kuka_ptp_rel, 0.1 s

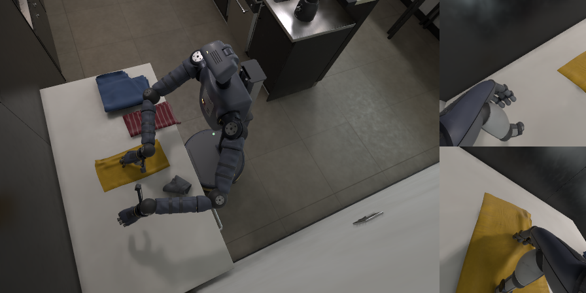R joints 66 -3 -89 68 29 -88 98, 587 74 794, 1 0 -100, 93 -38 1, 96, tips 15 -11 123, 21 104 125, 4 105 125, -13 106 122, -28 104 103. L joints 57 52 -52 78 65 -58 22, 662 354 894, 0 -18 -98, -100 -1 0, 44, tips 15 -17 124, 21 -76 125, 4 -76 125, -13 -77 122, -28 -79 110. Torso joints 659. Base. Camera 481 687 2252, -26 -34 -90, -91 39 11

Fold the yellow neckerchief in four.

L: GRIP(44.1)
